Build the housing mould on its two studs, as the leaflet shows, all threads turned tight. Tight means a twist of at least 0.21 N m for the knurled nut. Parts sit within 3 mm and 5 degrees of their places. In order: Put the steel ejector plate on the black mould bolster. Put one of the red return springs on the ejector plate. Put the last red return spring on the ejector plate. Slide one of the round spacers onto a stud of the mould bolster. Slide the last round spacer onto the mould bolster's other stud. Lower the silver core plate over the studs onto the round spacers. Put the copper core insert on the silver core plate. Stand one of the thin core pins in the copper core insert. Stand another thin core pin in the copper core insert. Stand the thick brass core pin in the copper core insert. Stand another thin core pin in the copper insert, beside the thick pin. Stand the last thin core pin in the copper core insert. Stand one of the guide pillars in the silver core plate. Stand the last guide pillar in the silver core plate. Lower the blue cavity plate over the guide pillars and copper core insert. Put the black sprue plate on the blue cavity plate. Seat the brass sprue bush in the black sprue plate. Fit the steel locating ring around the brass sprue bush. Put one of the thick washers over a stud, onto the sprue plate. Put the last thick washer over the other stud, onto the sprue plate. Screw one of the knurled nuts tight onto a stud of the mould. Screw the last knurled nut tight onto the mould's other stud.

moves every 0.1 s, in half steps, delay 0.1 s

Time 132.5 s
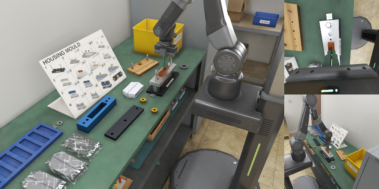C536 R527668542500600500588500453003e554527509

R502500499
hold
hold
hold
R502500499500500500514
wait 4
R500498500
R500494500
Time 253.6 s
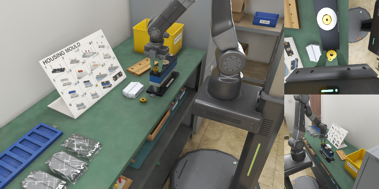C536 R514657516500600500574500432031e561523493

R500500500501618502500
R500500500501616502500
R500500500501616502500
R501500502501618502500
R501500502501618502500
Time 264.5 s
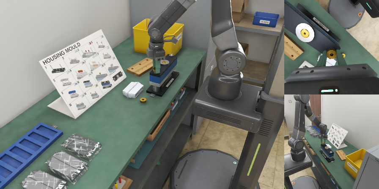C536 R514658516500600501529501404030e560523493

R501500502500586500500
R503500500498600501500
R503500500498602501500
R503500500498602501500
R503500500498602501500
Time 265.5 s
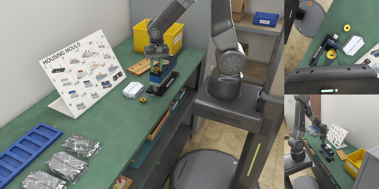C536 R514658516500600500400500500030e560523493

R501500502500576503500
R501500502501570502500
R501500502501568502500
R501500502501568502500
R501500502501564502500
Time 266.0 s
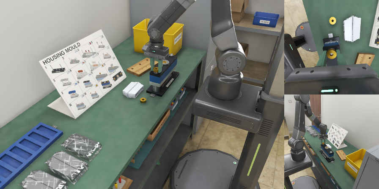C536 R514658516500600500422500562030e560523493

R500500500501542502500
hold
hold
hold
R500500500498504501516
hold
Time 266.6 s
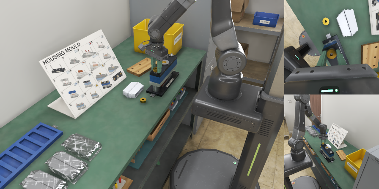C536 R514658516500600501434499575031e560523493

R500500500500504500500
hold
R503498500
hold
R503494500
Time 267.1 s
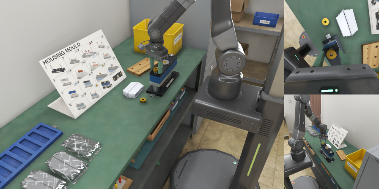C536 R514658516500600501435500576047e560523493

R502484499
R499472498500498500500
R498466497500492500500
R495470494500480500500
R491478489500462500500
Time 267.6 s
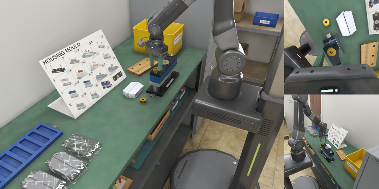C536 R514652516500600501431499573047e567521492

R488484484500448500500
R484488482500440500500
R484492482500438500500
R482494484500438500500
R484496482500438500500
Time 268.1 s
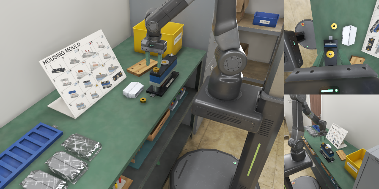C536 R510649512500600501404499529047e567521490

R484500482500436500500
R485504484500436500500
R486506485499438498500
R487508487499438498500
R487510487500438500500
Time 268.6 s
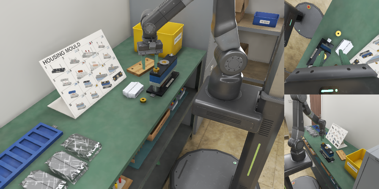C536 R505649507500600500405500469047e563522489

R490512487500436500500
R490514487500436500500
R491514489500438500500
R493514491500438500500
R493516491500436500500
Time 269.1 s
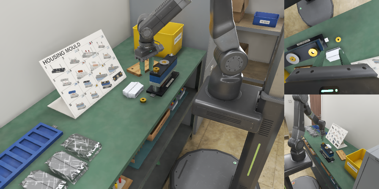C536 R502653504500600501440501420047e558523488

R493516491498436501500
R495516491498438501500
R497518492500438500500
R497518492500438500500
R497516492500436500500
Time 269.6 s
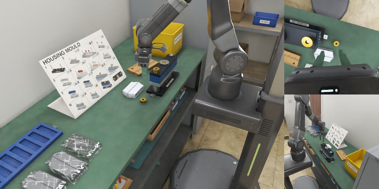C536 R500658501500600500496500400047e553525487

R497516492500436500500
R497518492500438500500
R497518492500438500500
R498520494500436500500
R498520494500436500500
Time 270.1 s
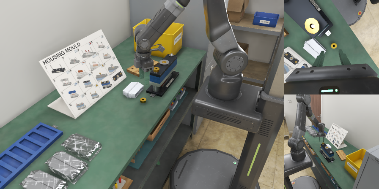C536 R499663499500600500554500416047e547528485

R498520494500438500500
R499520496500438500500
R499520496500436500500
R501520494500436500500
R501520494500438500500
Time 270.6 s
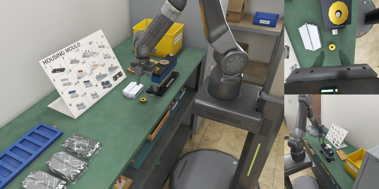C536 R498669497500600500592500462047e541531484

R499522496500438500500
R499524496498436501500
R500524497498436501500
R502526499501438502500
R502526499501442502500
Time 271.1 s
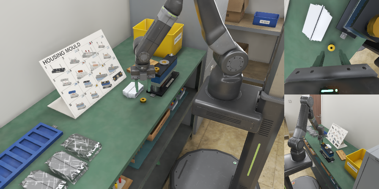C536 R497676496500600500598500521047e535534483

R500524497500448500500
R502522499500462500500
R503522500500482500500
R503518500
hold
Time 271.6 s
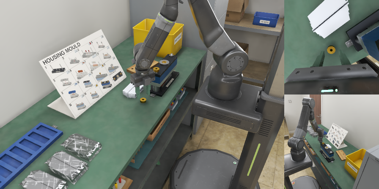C536 R497683496500600500585500553047e529539482

hold
hold
hold
R501506502
R500514500
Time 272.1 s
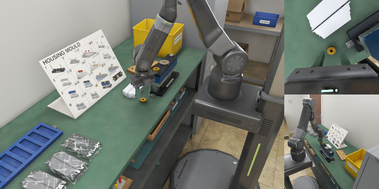C536 R497684496500600500585500553047e528539482

R502522499
R502528499
R503524500
R500514500
R503506500
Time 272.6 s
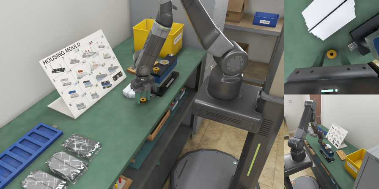C536 R497690495500600500585500553047e522543481

R503500500
hold
R503498500500500500460
R503498500500500500460
R501498502500500500460
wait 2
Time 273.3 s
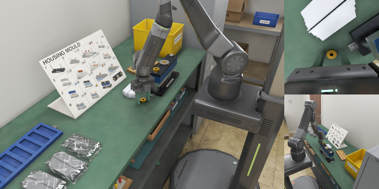C536 R497690496500600500585500553031e522544481

R503500500498500501469
hold
hold
R502496499
R502488499
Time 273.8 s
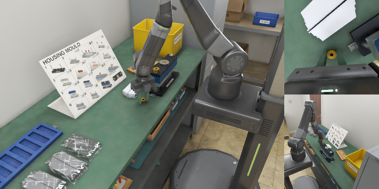C536 R497690495500600500585500553030e522543482

R503474500
R505450503
R508426507
R513406510
R519396518
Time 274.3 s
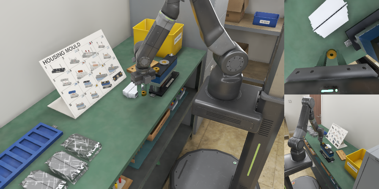C536 R498674497499600500585501553030e538533484

R525398529
R530404538
R535414551
R540424568
R546442581
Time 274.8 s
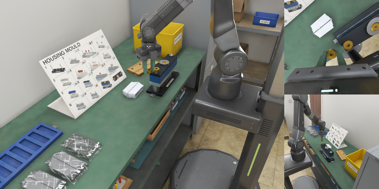C536 R507649509499600499585501553030e565521490

R549460589
R551480592
R554494595
R555506596
R556516594
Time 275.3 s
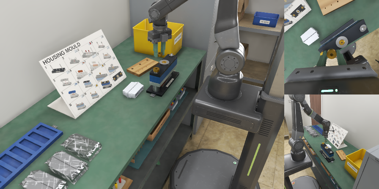C536 R521644534499600499585501553030e574520495

R556524594
R555530589
R549534579
R543532565
R532526544
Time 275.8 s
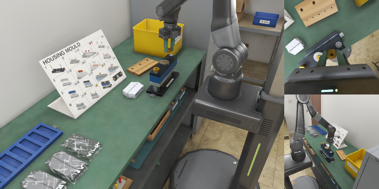C536 R535651557499600499585501553030e569522507

R517520525
R507510509
hold
hold
hold
hold
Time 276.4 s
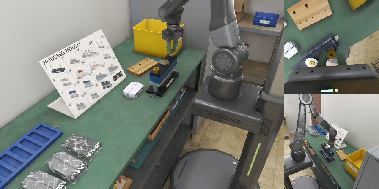C536 R537654560500600500585500553030e567523510

hold
R499500498
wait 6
R502500499502498499500
R502504499
R502508496
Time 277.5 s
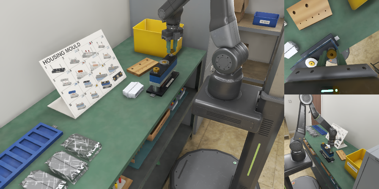C536 R537654560500600500584500554030e567523511

R502510499
R502508499
R502508499
R500506497
hold
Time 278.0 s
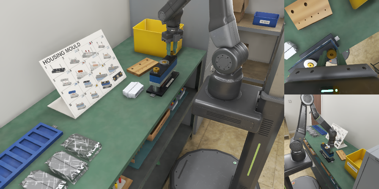C536 R537657560500600501584500554030e565524512

hold
R502502499500548500500
R502502499500598500500
R502502499500616500500
R502502499500616500500
R502502499500618500500
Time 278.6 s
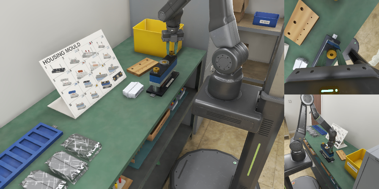C536 R537657560500600500599500488030e565524512

R502502499500618500500
R502502499500618500500
R502502499500618500500
R502502499500618500500
R502502499501618502500
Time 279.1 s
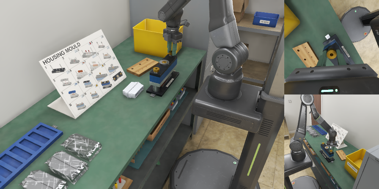C536 R537657560500600500533500406030e565524512

R502502499503618500500
R502502499502618499500
R502502499500616500500
R502502499501616502500
R502502499502618499500
